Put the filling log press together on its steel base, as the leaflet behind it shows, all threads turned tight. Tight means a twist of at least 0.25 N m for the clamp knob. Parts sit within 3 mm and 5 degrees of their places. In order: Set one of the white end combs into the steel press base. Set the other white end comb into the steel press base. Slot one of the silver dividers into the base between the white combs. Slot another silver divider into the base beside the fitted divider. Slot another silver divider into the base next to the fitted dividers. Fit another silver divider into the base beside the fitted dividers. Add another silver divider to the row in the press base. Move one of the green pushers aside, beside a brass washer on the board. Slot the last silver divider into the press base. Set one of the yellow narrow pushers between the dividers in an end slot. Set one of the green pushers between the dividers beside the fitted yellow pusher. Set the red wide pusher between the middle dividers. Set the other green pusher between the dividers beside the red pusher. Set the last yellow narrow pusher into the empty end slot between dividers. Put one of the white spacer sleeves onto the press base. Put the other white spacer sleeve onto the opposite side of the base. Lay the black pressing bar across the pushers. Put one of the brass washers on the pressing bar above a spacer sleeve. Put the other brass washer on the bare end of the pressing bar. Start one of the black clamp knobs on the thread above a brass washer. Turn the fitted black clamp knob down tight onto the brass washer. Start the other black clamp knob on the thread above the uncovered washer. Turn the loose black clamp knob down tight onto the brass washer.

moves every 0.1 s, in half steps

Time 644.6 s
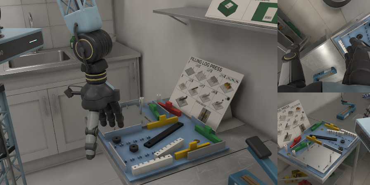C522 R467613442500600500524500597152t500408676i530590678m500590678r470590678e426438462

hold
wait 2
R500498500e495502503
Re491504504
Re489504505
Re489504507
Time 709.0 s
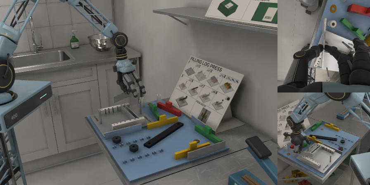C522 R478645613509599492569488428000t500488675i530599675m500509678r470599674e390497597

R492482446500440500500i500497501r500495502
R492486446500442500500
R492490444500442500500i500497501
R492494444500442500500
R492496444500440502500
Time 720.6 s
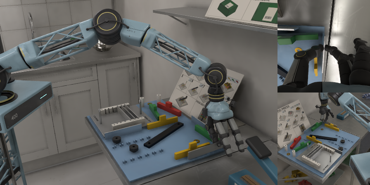C522 R574660502505599489540488409000t500489675i530600674m500510678r470601674e468547541

R493440504500496500500i500494503r500497501
R473430518500490500500
R449430538500482500500r500496502
R430442555500476500500
R419462559498474502500
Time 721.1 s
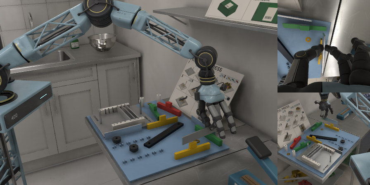C522 R566645507507599490549488414000t500489675i530595676m500510678r470597675e458528547

R413480562498470502500
R414488564500468502500e439428538
R412492567500466502500
R414496564500464502500
R416500564500462502500
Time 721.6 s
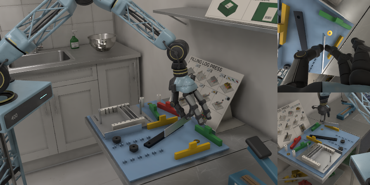C522 R541641527510599493575487435000t500489675i530595677m500510678r470596676e441507555

R415500562500462502500
R417500561498464502500
R420498563500464502500
R419498561500462502500
R421500559500462502500t500528484m500454468r500499500
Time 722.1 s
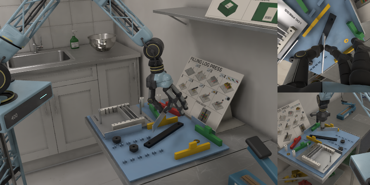C522 R519641543512599496593487465000t500489675i530595677m500510678r470596676e427493556

R419500561500462502500
R420500563500462502500e453466502
R418498563500462502500
R416500564500464502500
R416500564500464502500
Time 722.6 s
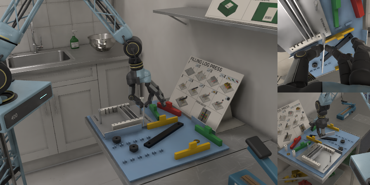C522 R497641561512599501599488499000t500489675i530595677m500510678r470595676e414484555

R414500564500464502500
R412498567500466502500
R414500566500470502500
R416502564500472502500
R417508561500474502500
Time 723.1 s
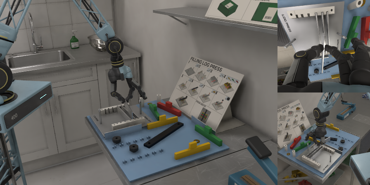C522 R474641578511599505595488529000t500489675i530595677m500510678r470595676e403478556

R430514555500480502500
R448522540500486500500
R470528523500492500500
R486528509500496502500
R496520501
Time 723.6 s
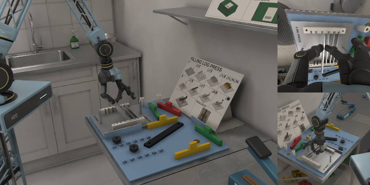C522 R462647587510599506591488540000t500489675i530595677m500510678r470595676e402479560

R500512500
hold
hold
R502500498
hold
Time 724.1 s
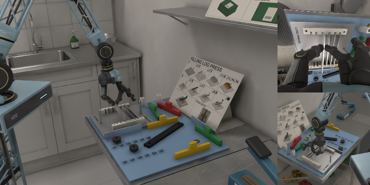C522 R462649587510599506591489540000t500489675i530595677m500510678r470595676e403479560

hold
hold
hold
R498500500502498498500
R496500499503498495500
R495500497503498495500
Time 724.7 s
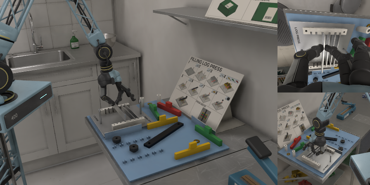C522 R462649587511599507590487541000t500489675i530595677m500510678r470595676e403479559

R498502498
R500506500
R502506500
R502506498
R501504496
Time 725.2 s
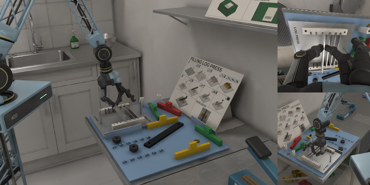C522 R462651587512599508590486541000t500489675i530595677m500510678r470595676e405480559

R500504498500500498500
R498504500498500498500
R498504502496500499500
R500504502495500497500
R498506500
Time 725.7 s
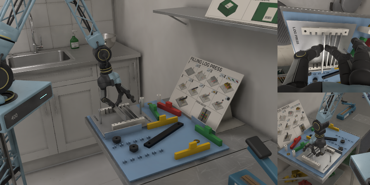C522 R462652587513599506590485542000t500489675i530595677m500510678r470595676e404481562

R498506500498500498500
R500508500
R500510502
R500510500
R500510500
